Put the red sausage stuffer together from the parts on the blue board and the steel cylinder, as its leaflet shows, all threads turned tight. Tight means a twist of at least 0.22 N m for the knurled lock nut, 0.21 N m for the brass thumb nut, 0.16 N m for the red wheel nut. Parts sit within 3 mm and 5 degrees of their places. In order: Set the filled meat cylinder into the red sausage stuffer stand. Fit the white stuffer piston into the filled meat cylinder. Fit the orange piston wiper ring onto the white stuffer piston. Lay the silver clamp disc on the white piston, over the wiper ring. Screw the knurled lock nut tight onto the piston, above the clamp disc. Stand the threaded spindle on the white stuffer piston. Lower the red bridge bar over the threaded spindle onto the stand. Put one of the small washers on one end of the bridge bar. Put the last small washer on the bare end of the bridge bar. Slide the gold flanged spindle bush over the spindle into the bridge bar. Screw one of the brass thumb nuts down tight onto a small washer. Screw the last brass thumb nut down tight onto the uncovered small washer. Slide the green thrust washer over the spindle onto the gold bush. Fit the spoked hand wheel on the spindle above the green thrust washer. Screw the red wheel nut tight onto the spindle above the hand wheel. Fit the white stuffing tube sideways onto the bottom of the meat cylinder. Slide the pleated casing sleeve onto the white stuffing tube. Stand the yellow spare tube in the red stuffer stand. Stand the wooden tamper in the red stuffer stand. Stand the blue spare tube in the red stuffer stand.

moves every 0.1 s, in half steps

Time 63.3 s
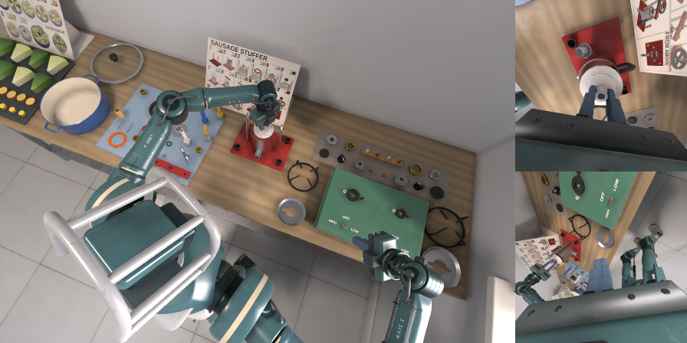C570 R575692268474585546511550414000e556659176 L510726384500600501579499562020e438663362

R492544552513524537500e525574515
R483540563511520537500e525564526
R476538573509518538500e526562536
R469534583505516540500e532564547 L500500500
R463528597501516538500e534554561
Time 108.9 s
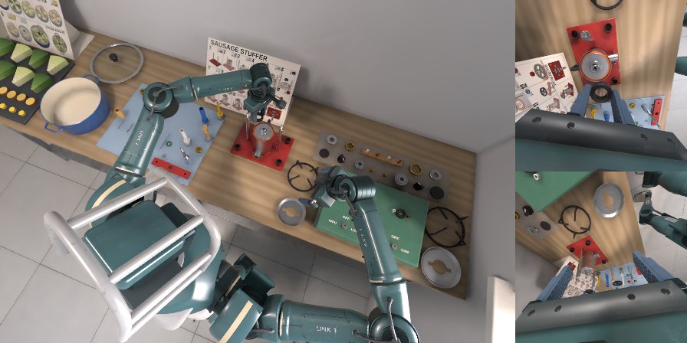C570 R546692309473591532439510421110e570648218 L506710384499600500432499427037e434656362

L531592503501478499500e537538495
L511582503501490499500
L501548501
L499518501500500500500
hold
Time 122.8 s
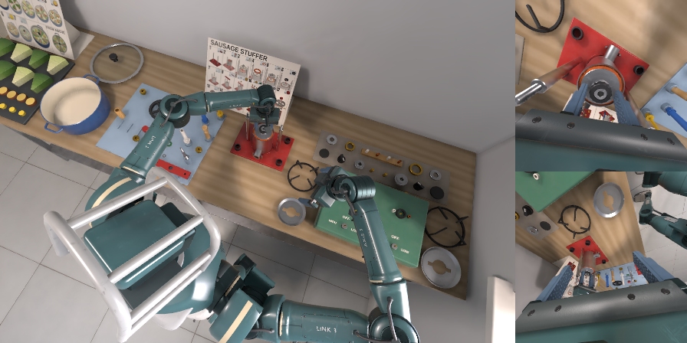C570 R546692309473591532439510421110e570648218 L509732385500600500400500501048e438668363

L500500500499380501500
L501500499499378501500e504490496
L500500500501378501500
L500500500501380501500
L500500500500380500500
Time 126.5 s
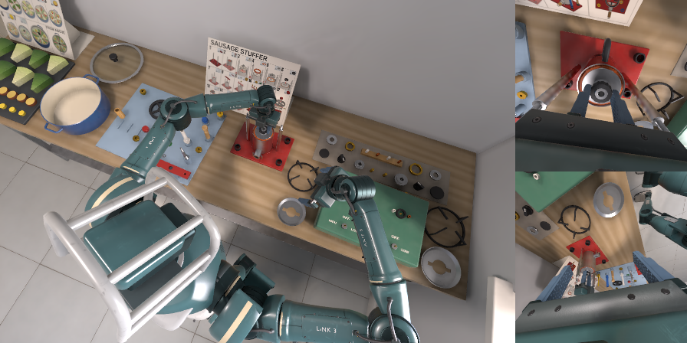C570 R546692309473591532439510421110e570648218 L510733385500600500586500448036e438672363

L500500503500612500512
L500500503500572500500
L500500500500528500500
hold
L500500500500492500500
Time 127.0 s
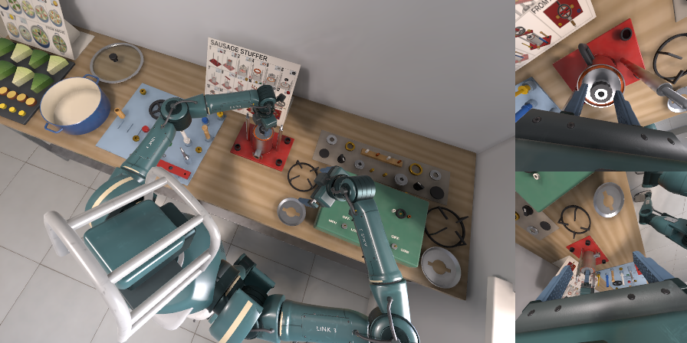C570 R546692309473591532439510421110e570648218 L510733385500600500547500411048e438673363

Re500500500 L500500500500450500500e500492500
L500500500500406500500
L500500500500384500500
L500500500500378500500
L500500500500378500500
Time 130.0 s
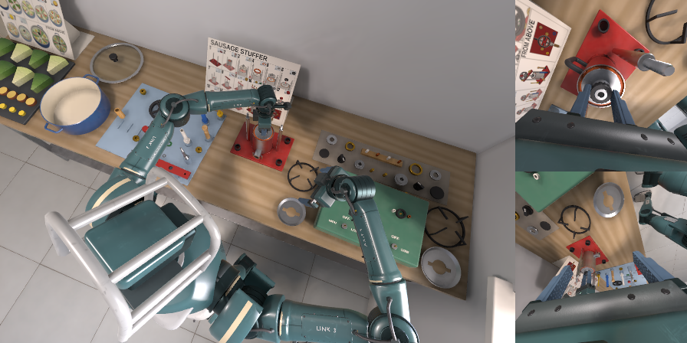C570 R546692309473591532439510421110e570648218 L510733385500600500497500400036e439666362

L500500500
hold
hold
L500502500500550500500
L500504500500598500500e500502500
L499508501500618500500
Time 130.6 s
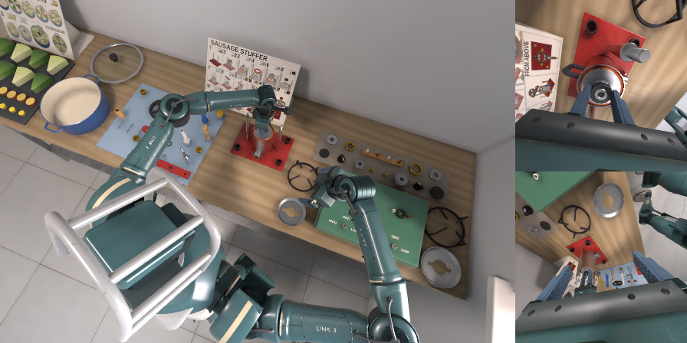C570 R546692309473591532439510421110e570648218 L510733385500600500472500404036e439666362

L499510501500620500500
L499514501500620500500
L499518501500620500500
L500522503500620500500
L500526503500620500500
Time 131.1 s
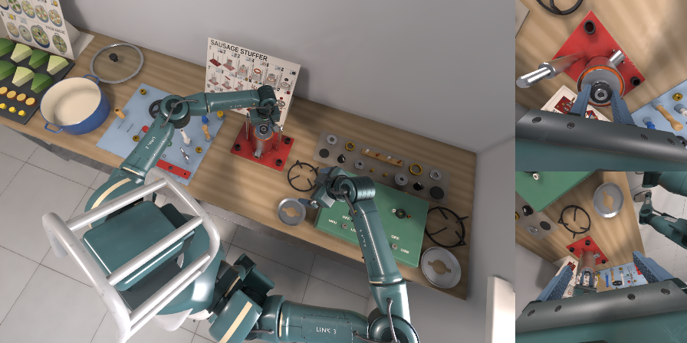C570 R545692309473591532439510421110e570648218 L510733385500600500400500491036e439668362

L500530503500622500500
L500532503500622500500
L500532503499622501500
L501532501499620501500
L501530501499620501500
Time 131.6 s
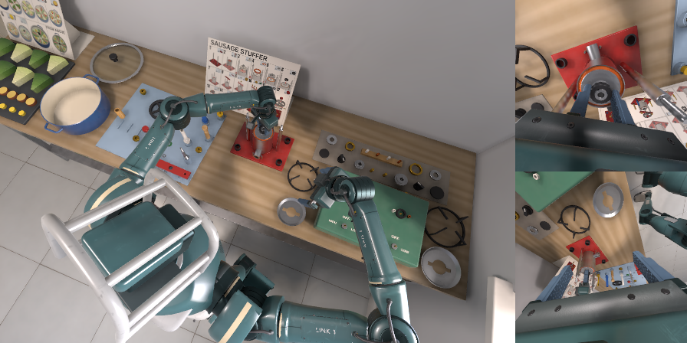C570 R545692309473591533439510421110e570648218 L509733385500600501447499585036e439670363

L501530501499622501500
L501530501499622501500
L501530501499622501500
L500530500499624501500e497510500
L497530500499624501500e499510501
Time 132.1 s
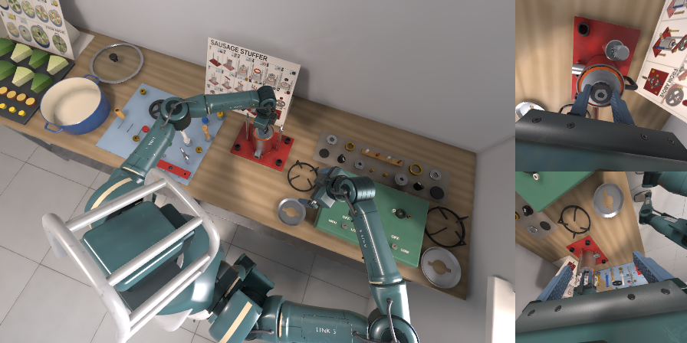C570 R546692309473591533439510421110e570648218 L510733385501600501552499585036e439671363

L499530499499624501500e500510500
L499530501499622501500e500516500
L499530501499622501500
L497530500500624503500
L497530500501624501500
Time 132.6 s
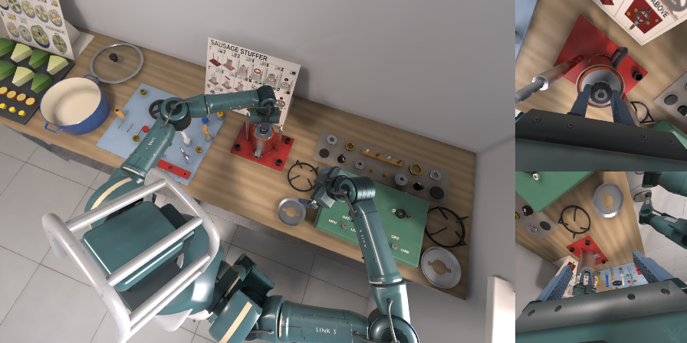C570 R545692309473591532439510421110e570648218 L510733385501600501600499491036e439671363

L497528500499624501500
L497528500499622501500
L497528500499614501500
L497528500499574501500
hold
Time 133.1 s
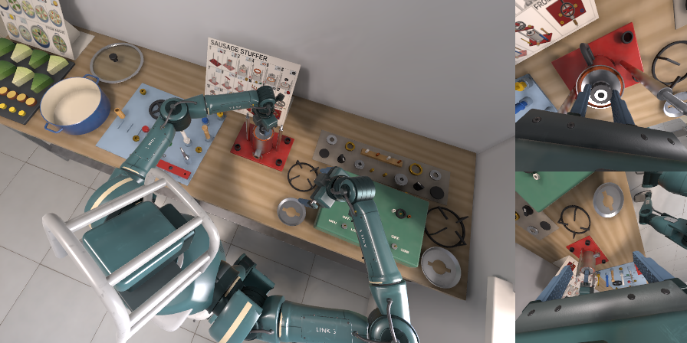C570 R545692309473591533439510421110e570648218 L510733385501600500549500413036e438672363

L496528501500506503500
hold
L496526501
L496516501
L496504501499502501512
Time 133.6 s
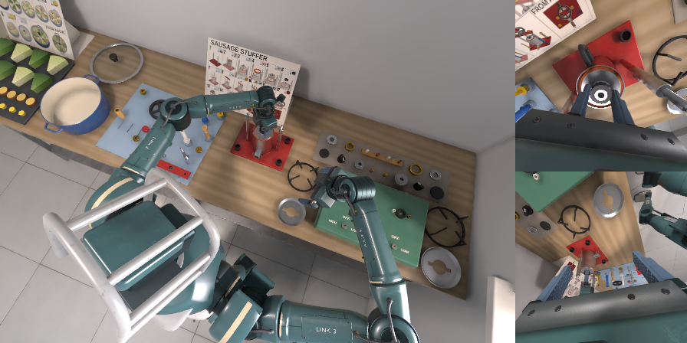C570 R546692309473591532439510421110e570648218 L510733385501600501547500412036e438672363

L497502500
L500500500499500501500
hold
L500496500500492500500
L499480501500460500500
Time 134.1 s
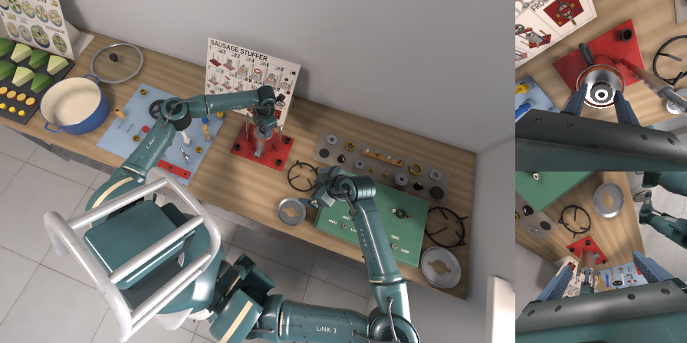C570 R546692309473591532439510421110e570648218 L510733385500600500551500414048e438672363

L499460501500426500500
L500446500500410500500
L501438499500412500500
L500434500500444500500
L500434500500480500500
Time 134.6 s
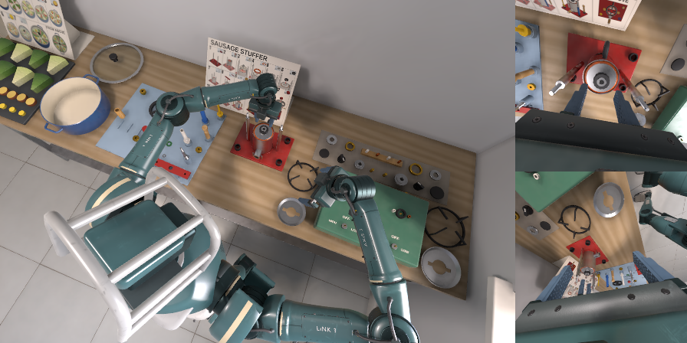C570 R546692309473591532439510421110e570648218 L510717385501600500592500462048e438665363

L499434499
L499440499
L500462500
hold
hold
L500502500
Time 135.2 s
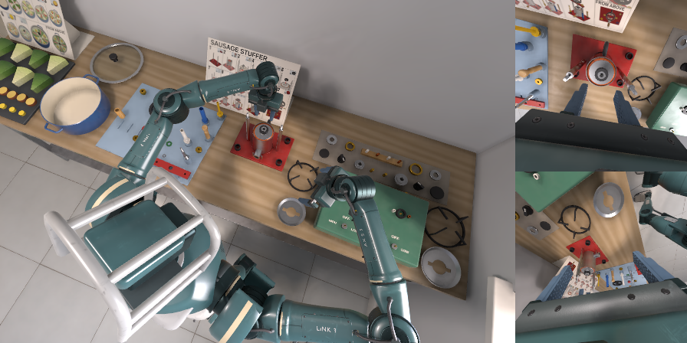C570 R546692310473591532439510421110e570648218 L510707385501600500592500462048e438660361

hold
hold
hold
L500502500
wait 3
L500512500500476500500e500496500
L500522500500454500500
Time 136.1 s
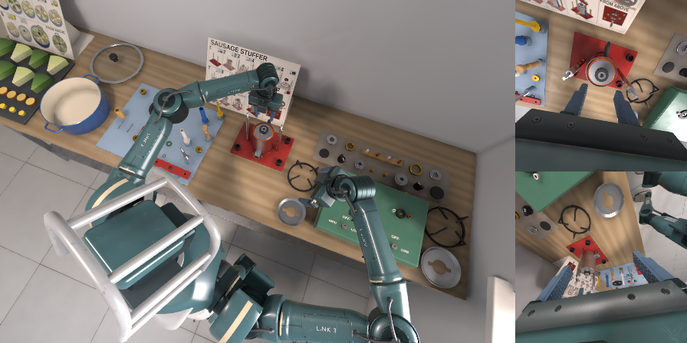C570 R546692309473591532439510421110e570648218 L510709385500600500596500473048e438659361

L500526500500444500500
L501526499500446500500
L501528499500446500500
L500526500500444500500
L500526500500444500500
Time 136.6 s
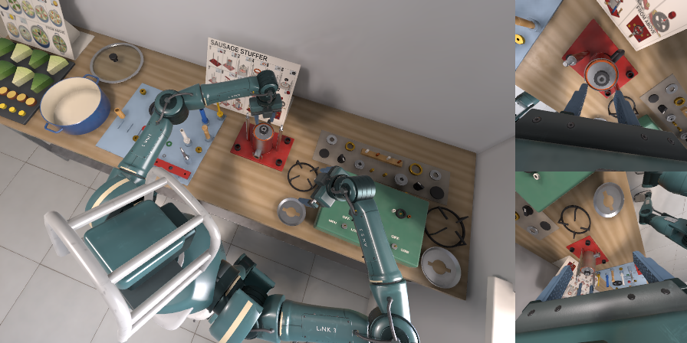C570 R546692309473591532439510421110e570648218 L510716385500600500597500524048e438662362

L501526501500446500500
L501526501500444500500
L500526500500444500500
L501526499500444500500
L500528500500446500500
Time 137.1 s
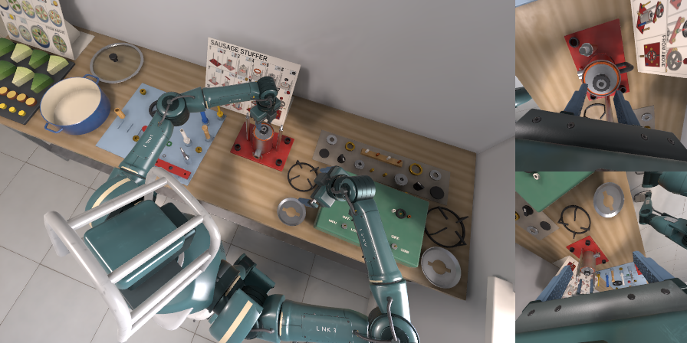C570 R546692309473591532439510421110e570648218 L510722385500600500577500564048e438665362

L500534500500448500500
L500538500500454500500
L500536500500472500500
L503532500501490499460
L500520500501500499460
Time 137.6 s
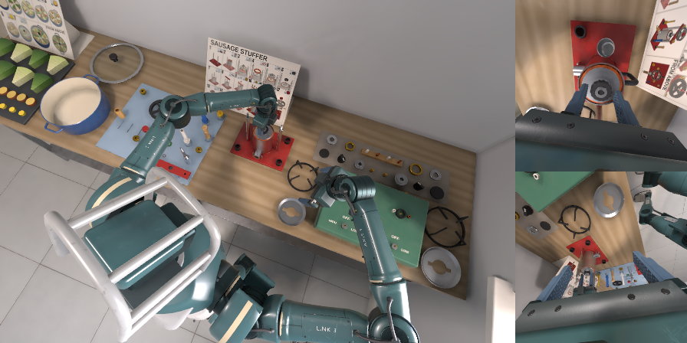C570 R546692309473591532439510421110e570648218 L510732385500600501552499585042e439669363

L500508500500502500460
L500500500500500500462
hold
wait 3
L500508500
L500516500
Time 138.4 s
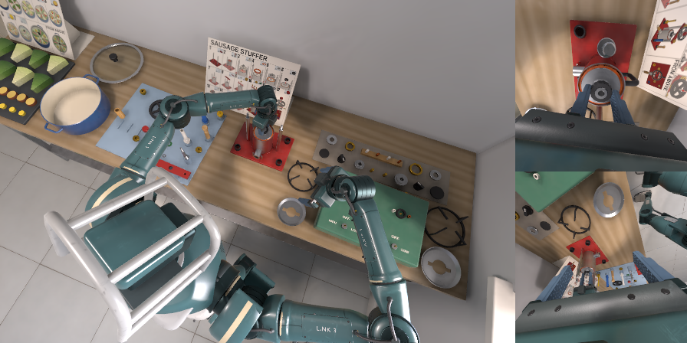C570 R546692309473591532439510421110e570648218 L510732385500600501552499585036e438669363

L500522500
L500530500500504500500
L500534500499524501500
L500536500499548501500
L499536499500562503500
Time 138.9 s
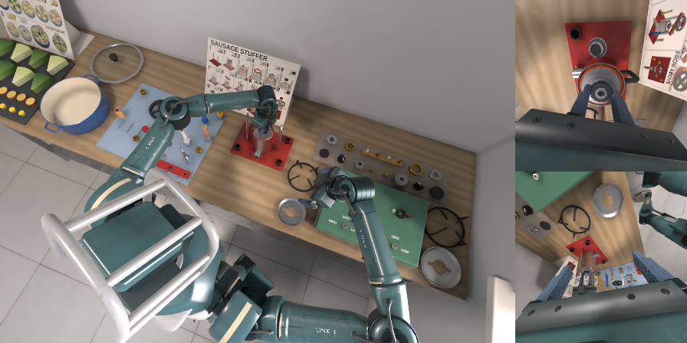C570 R545692309473591533439510421110e570648218 L510733385501600501565499576037e439670363

L499536499500568503500
L499534499499570501500
L499532499499566501500
L499532499497544503500
hold
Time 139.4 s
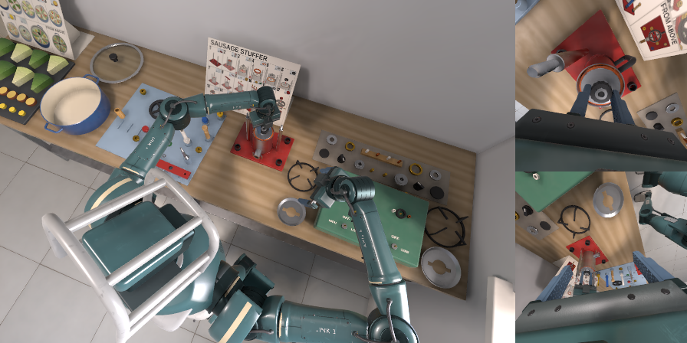C570 R545692309473591532439510421110e570648218 L510733385501600501594499534037e438671363

L499530499499506501500
hold
hold
L500516500
L499504499499504501511
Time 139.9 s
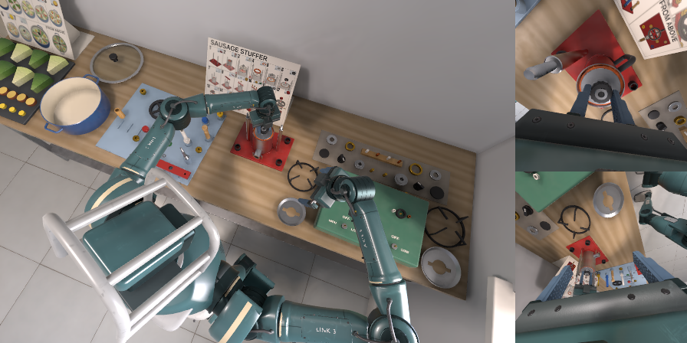C570 R546692309473591532439510421110e570648218 L510733385501600501595499532037e438671363

L499500499
hold
L500496500500500500500
L500496500
L500480500
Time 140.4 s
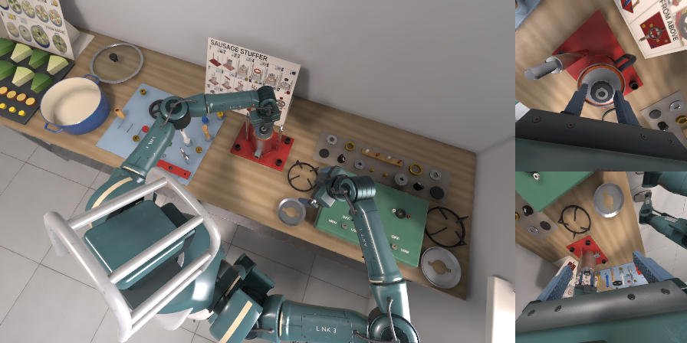C570 R546692309473591532439510421110e570648218 L510733384500600501595500531048e438671363

L500454500
L500426500
L500408500
L500406500
L500414500
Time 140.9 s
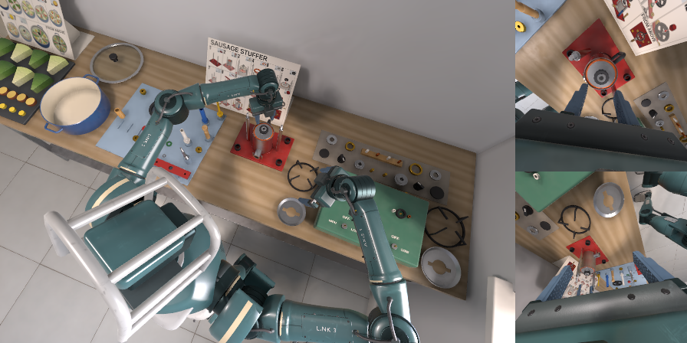C570 R546692309473591532439510421110e570648218 L510712385500600501595499531048e438662362

L500450500
L501482499
hold
hold
L463510491e454492519
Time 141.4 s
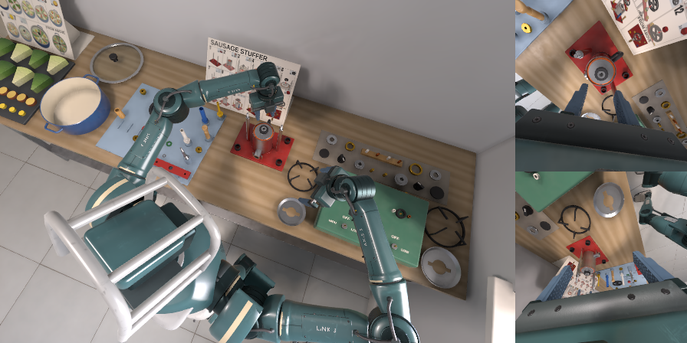C570 R546692309473591532439510421110e570648218 L510707384500600501595500531048e439658361

L427520482500498500500
L400526477500496500500
L394530474500496500481
L393530473
L393528473499498501500
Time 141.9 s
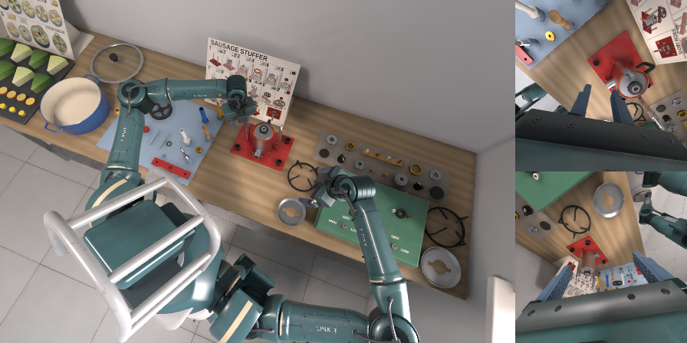C570 R546692309472591532439509421110e570648218 L484714378501600501594499533032e412659369

L392528474499496501500
L392530474499496501500
L392530471499496501500
L392530471
L392530471499498501500
